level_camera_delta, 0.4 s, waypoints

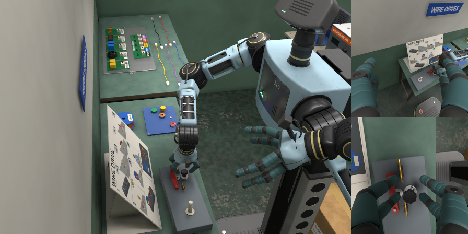R 44 967 898, -4 97 24, 99 0 13, 35, tips 19 -26 131, 19 25 131, -19 26 131, -19 -25 131. L 174 546 545, -81 51 30, 29 -10 95, 112, tips 19 66 131, 19 -66 131, -19 -66 131, -19 66 131. Base. Camera 1056, 1 62 78, 100 -1 0

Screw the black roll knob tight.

R491500497500438500501t500500500i500500500m500501500r500500500 L500500500500500500500 B500500500
